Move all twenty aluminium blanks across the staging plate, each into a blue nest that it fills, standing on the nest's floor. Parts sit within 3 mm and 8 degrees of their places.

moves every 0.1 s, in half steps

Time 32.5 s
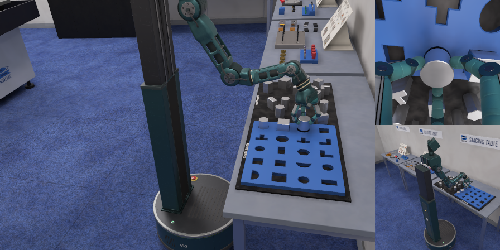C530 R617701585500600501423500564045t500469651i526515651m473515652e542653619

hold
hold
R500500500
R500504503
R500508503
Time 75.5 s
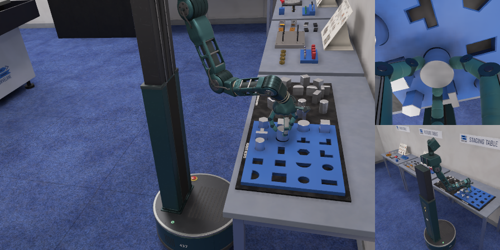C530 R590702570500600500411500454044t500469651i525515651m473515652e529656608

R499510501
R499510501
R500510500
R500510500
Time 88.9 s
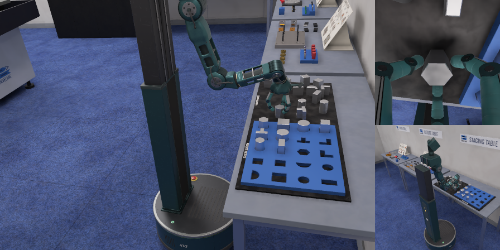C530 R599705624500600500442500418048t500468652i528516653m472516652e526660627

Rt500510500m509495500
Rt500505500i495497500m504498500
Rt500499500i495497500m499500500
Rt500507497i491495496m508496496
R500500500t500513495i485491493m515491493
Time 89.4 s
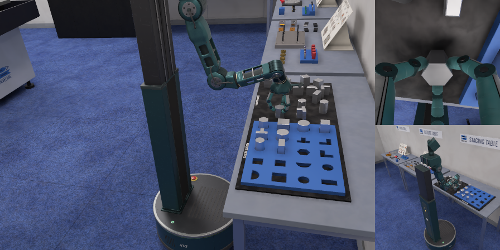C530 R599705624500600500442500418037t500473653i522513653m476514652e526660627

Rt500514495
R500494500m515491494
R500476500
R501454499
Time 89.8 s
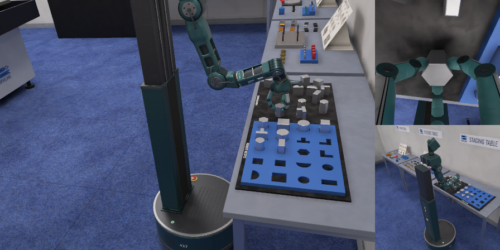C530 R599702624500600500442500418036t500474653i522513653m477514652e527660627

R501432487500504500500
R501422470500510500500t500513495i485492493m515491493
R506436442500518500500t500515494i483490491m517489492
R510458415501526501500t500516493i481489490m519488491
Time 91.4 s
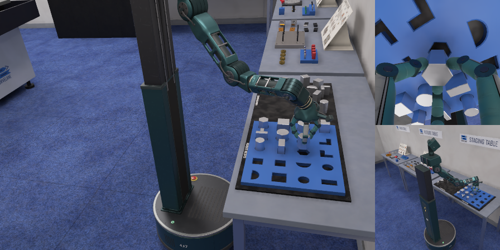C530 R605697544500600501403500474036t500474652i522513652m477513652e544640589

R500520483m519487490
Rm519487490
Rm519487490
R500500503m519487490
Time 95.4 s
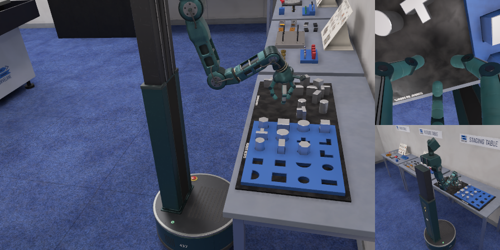C530 R601692628500600500409500458049t500468653i528516653m472516652e526661629

R507496607501490499500
R508498578501492499500
R506500548
R505500524501498501500
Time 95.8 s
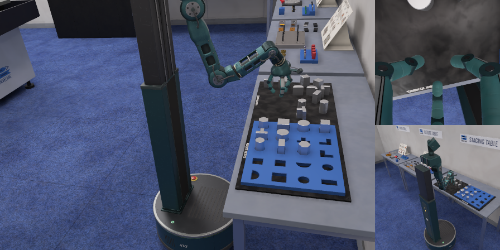C530 R603692643500600500411500454049t500468653i528516653m472516652e526661633

hold
hold
hold
B502500500
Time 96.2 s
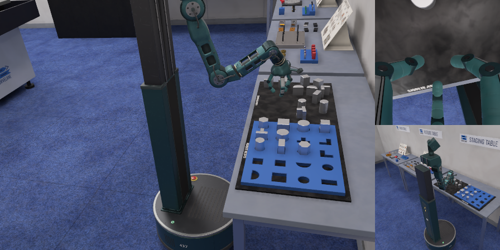C530 R603692644500600500412500453049t500468653i528516653m472516652e527660634

B511500500
B524500500
B537500500
B549500500
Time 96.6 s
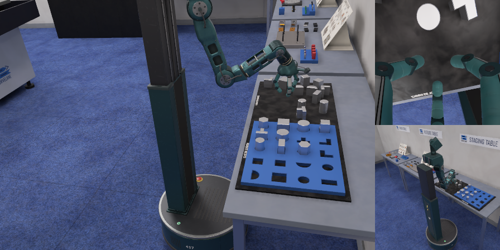C530 R613691640500600500411500453049t500468653i528516653m472516652e535660631

B557500500
B561500501
B561500501
B557500501
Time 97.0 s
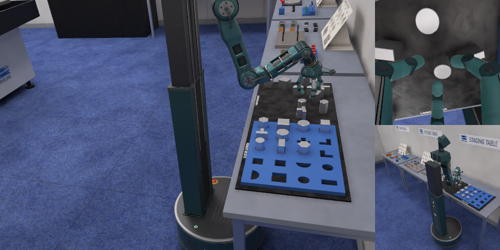C530 R639692631500600500412500453049t500468653i528516653m472516652e560660623

B551500500
B541500500
B528500500
B514500500
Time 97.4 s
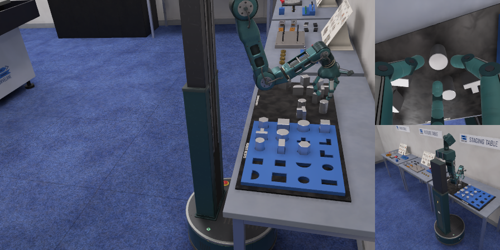C530 R654692626499600500412500453049t500468653i528516653m472516652e577660617

hold
hold
hold
hold
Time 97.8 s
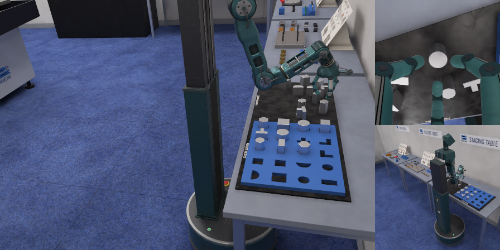C530 R653691627500600500412500453049t500468653i528516653m472516652e578660617

hold
R501510499
R497516500
R494512500
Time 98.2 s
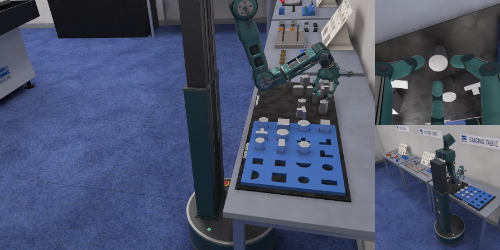C530 R653694626500600500412500453049t500468653i528516653m472516652e577661617

R497506500
R501510499
R501520499
R499522499
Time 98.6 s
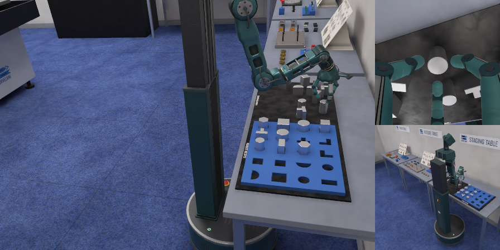C530 R653697626500600500412500453049t500468653i528516653m472516652e576661616

R497522500
R500526500
R500530500
R500526500
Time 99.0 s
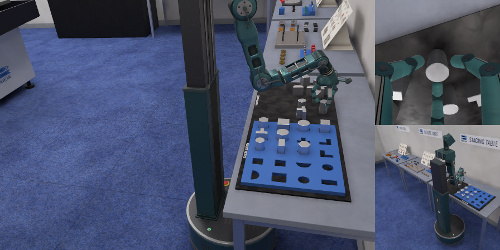C530 R653702626500600500412500453049t500468653i528516653m472516652e574661616

R500518500
R500508500
hold
R500500500
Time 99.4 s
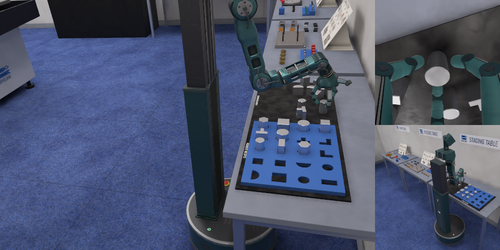C530 R653704626500600500412500453049t500468653i528516653m472516652e573661616

hold
Rt500503500i497498500m502499500
Rt500509500i492496500m507496500
Rt500507500i495497500m505497500
Rt500505498i494496498m507496498
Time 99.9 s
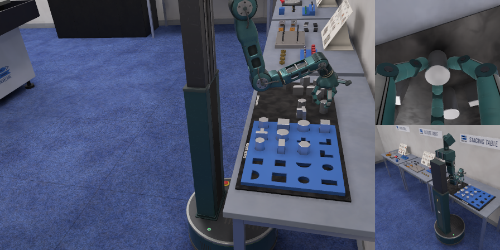C530 R653704626500600500412500453037t500474653i523513653m476514653e573661616

Rt500507496i489494494m512493494
Rt500508496i488493494m513493494
R500496500
R500476500
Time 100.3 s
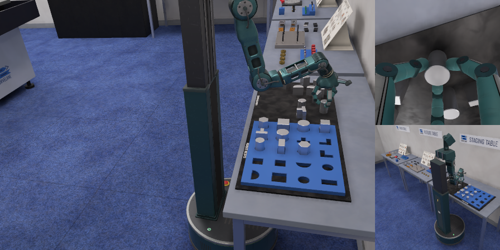C530 R653704626500600500412500453033t500475651i521512651m478513651e573661616

R499454499
R497432486500502500500
R494422469t500508497m512493495
R488436441500502500500t500510496i487492494m514492494
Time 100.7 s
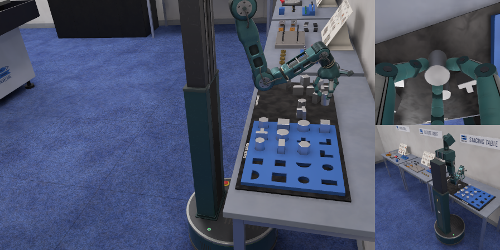C530 R652689622500600500411500454033t500476651i521512651m478513651e577661616

R481458411500504500500t500511495i485491492m516490492
R475480389500504503500t500512495i485491492m516490492
R475492374500504503500i485491492m516490492
R475498369500506500500i485491492m516490492
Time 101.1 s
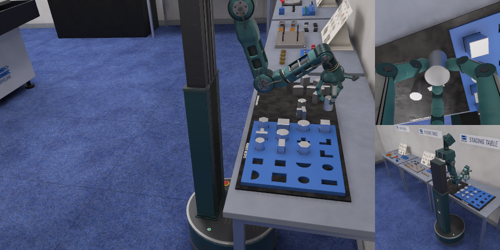C530 R647686597500600501410500457032t500476651i520512651m478513651e577660609

R475500369500506500500i485491492
R473500370499504501500
R470500370499504501500
R469498372497504500500
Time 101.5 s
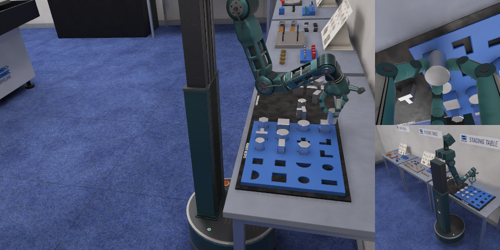C530 R641686569500600501408500460032t500476651i520512651m478513651e578658599

R468498370497504500500
R463498372499504501500
R459498373499506501500i485490492m516489491
R455500375
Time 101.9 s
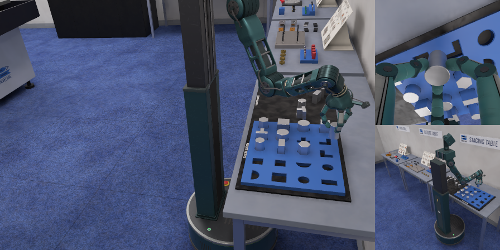C530 R633686541500600501407500464032t500476651i520512651m478513651e580654585

R451508379500504500500i485490492m516489491
R451532393i485490493m516489492
R455554408497502500500i485490493m516489492
R467554437497502500500i486490492m516489492
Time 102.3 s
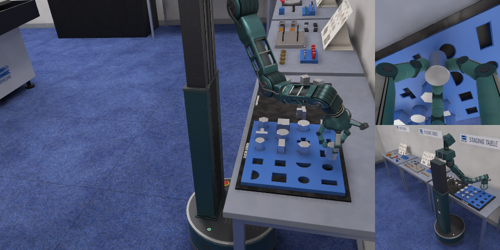C530 R623694519500600501406500465032t500476651i520512651m478513651e578647571

R480540463i485490492m516489492
R490522485i485490492m516489492
Ri486490492m516489492
Ri486490492m516489492
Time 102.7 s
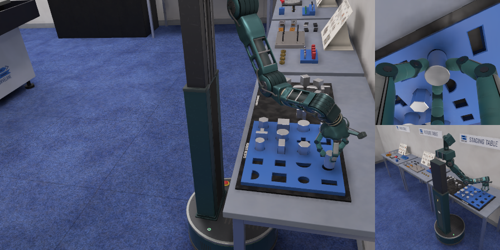C530 R621698515500600500406500466032t500476651i520512651m478513651e577646569

Ri486490492m516489492
R501500501i486490492m516489492
R500504503i486490492m516489491
R499506504i486490492m516489491
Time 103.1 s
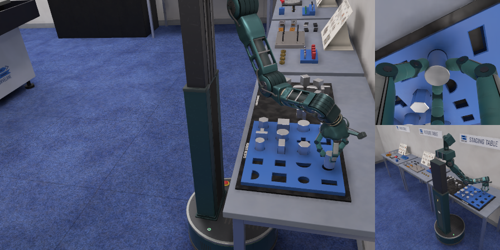C530 R621699516500600500406500466032t500476651i520512651m478513651e577646569

R499508501i486490492m516489491
R500510500i486490492m516489492
R500510500i486490492m516489492
R499510501i486490492m515488492
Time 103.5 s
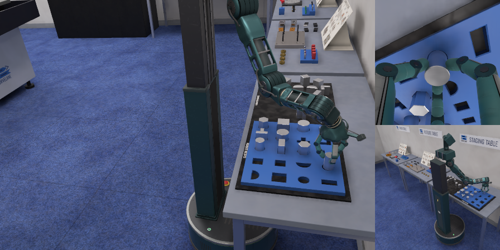C530 R621701516500600500406500466032t500476651i520512651m478513651e576646569

R499512501i486490493m516488492
R500514500i486490493m516488492
R501512499i486490493m515488492
R501510499i486489492m515488491
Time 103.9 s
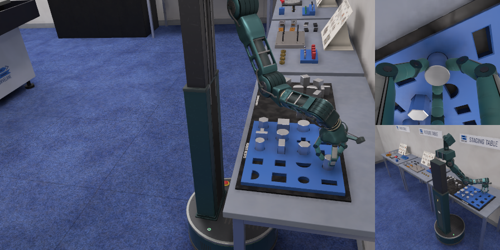C530 R621704516500600501406500466032t500476651i520512651m478513651e576646569

R500508500i486489492m515488491
Ri486489492m515488491
Ri486489492m515488492
Ri486489492m515488492
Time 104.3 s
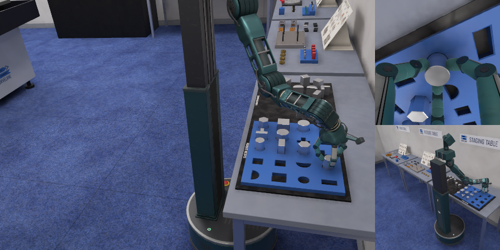C530 R621704516500600500406500466032t500476651i520512651m478513651e576646569

Ri486489492m515488492
Rt500508497i491493495m510492495
Rt500502499i498498499m503498499
R501494499t500499500i501500500m499500500
R501474499t500498500i501501500m499501500
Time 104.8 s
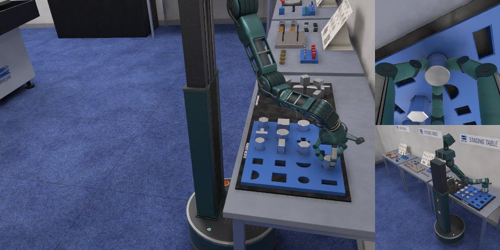C530 R621704516500600500406500466035t500475651i521512651m477513651e576646569

R503454503t500498500i501501500m499501500
R509450517500498500500t500498500i502501500m499501500
R517460537500494500500t500493500i507504500m495503500
R532480562500488500500t500493501i507504501m494503501
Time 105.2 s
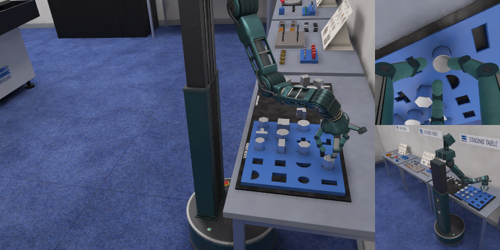C530 R623695520500600500407500464041t500471651i524514651m475515651e577648571

R543496587500484500500t500493501i507504501m495503501
R549502610501480501500m497502501
R551500623501476501500
R549500627500474500500
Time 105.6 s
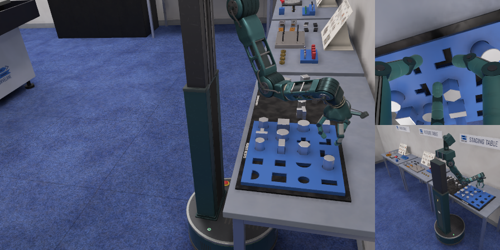C530 R633694542500600500413499450054t500465652i530517652m470517652e579653584

R545500628500474500500
R542500631501472499500
R539500631503472500500
R535502633503470500500
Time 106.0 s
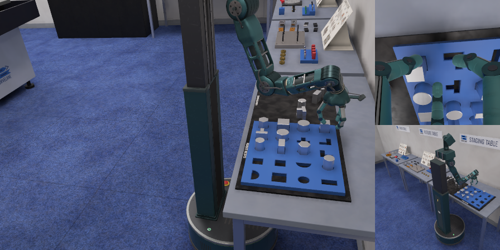C530 R642694570500600499425499434054t500465652i530518652m470518652e579657597

R534500634503468500500
R534500631501468499500
R534500631501468499500
R534500631501468499500
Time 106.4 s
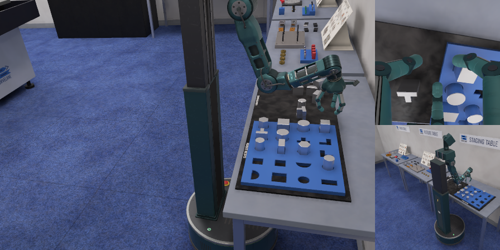C530 R649694599500600499443499418054t500465652i531518652m470518652e581659606

R535500633503468500500
R535500633503468500500
R535500633501468499500
R532500633501468499500
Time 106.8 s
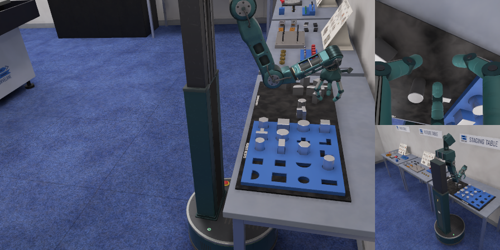C530 R656694627500600499464499407054t500465652i531518652m470518652e587657614

R531500634503470500500
R530498633503472500500
R528498634501474499500
R524498636501474499500
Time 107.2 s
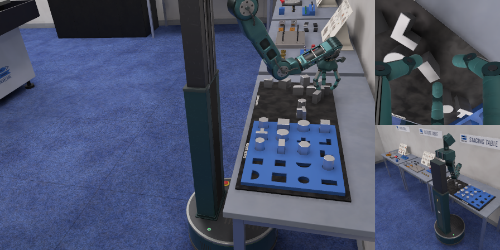C530 R662694657500600499485499401054t500465652i531518652m470518652e597652625

R520500631501476499500
R515498619501480499500
R512500599503484500500
R509506568503488500500
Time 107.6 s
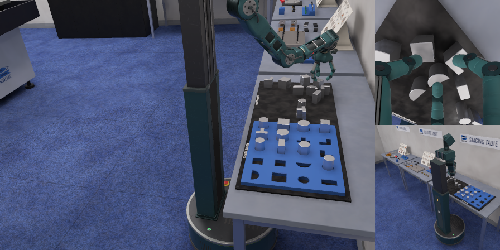C530 R665694682499600499501499400054t500465652i531518652m470518652e605643638

R505508538
R502504516501498499500
hold
R501500499
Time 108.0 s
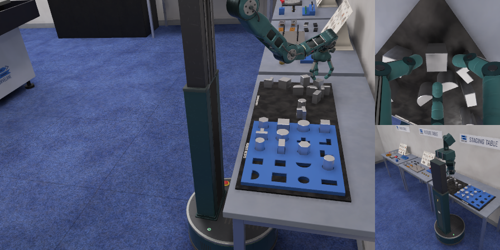C530 R665696687500600499504499400054t500465652i531518652m470518652e607641641

hold
R500504500
R501512501500498500500
R500522500
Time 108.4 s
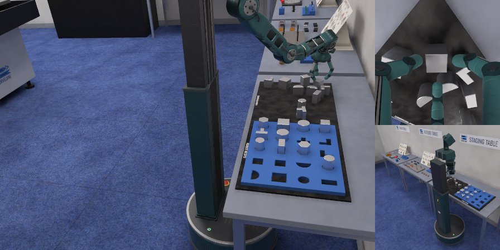C530 R665697687500600499504499400054t500465652i531518652m470518652e607641641

R500528500
R500532500
R500526500
R500516500
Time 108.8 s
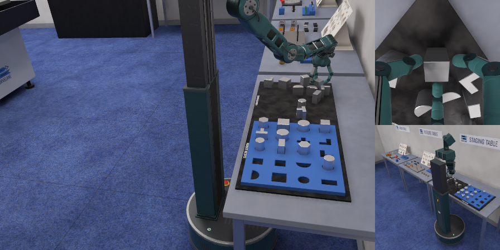C530 R665703687500600500505500400054t500465652i531518652m470518652e607641641

R500508500
R500502500
hold
hold
Rt500503500i498499500m503498500
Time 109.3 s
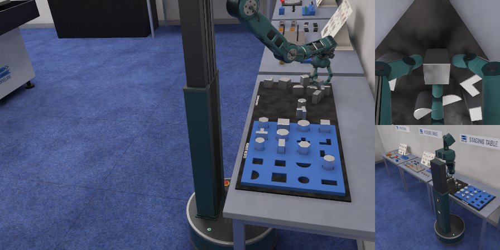C530 R665704687500600500505500400054t500465652i530518652m470518652e607641641

Rt500509500i493496500m508495500
Rt500511500i491495500m510494500
Ri491495500m510494500
Rt500501499i499499499m501499499
